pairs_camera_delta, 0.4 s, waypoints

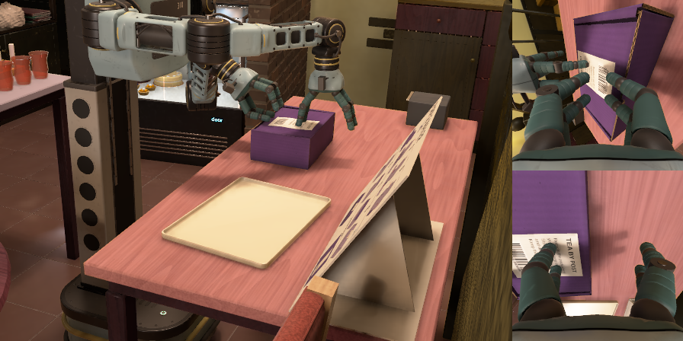R 175 -123 1560, 4 93 37, 94 10 -34, 112, tips 19 -64 131, 19 66 131, -19 66 131, -19 -66 131. L 42 -155 1597, 75 66 -1, -57 66 49, 21, tips 19 19 131, 19 -19 131, -19 -19 131, -19 19 131. Base. Camera 1366, 3 -92 -39

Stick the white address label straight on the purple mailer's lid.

R: position x=-1 y=-10 z=-5 rotation rx=-1.3 ry=+1.1 rz=-2.1 grip=-21 thumb thumb_x=+0 thumb_y=+12 thumb_z=+0 index index_x=+0 index_y=-12 index_z=+0 middle middle_x=+0 middle_y=-13 middle_z=+0 ring ring_x=+0 ring_y=+13 ring_z=+0 | L: position x=-15 y=-18 z=+23 rotation rx=-0.9 ry=-2.2 rz=-5.6 grip=-1 thumb thumb_x=+0 thumb_y=-1 thumb_z=+0 index index_x=+0 index_y=+0 index_z=+0 middle middle_x=+0 middle_y=+0 middle_z=+0 ring ring_x=+0 ring_y=+1 ring_z=+0 | base forward=+0 left=+0 turn_left=+0.0
